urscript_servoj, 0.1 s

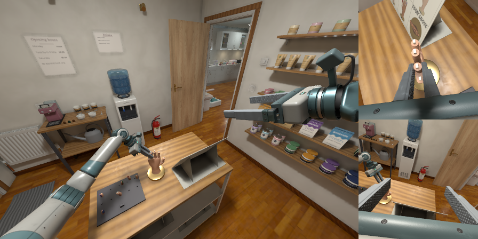R joints 73 51 -23 143 -106 88 39, 522 -186 671, 76 50 -41, 59 -80 12, 128. L joints 41 31 -27 79 70 -84 123, 712 233 204, 19 -54 -82, -97 -25 -6, 17. Torso joints 892. Base. Camera 141 4 841, 86 5 -51, 6 -100 0
servoj([1.2682, 0.8939, -0.4071, 2.5026, -1.8488, 1.5432, 0.6765]) # right
rq_move(0) # right
servoj([0.7200, 0.5445, -0.4698, 1.3754, 1.2222, -1.4692, 2.1463]) # left
rq_move(221) # left
set_torso([0.892])
set_base([0.000, 0.000, 0.0000])

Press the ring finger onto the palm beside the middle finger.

servoj([1.2692, 0.8887, -0.4126, 2.4937, -1.8530, 1.5436, 0.6711]) # right
servoj([0.7172, 0.5371, -0.4793, 1.3544, 1.2109, -1.4647, 2.1377]) # left
rq_move(255) # left
set_torso([0.891])
set_base([0.000, 0.000, 0.0003])
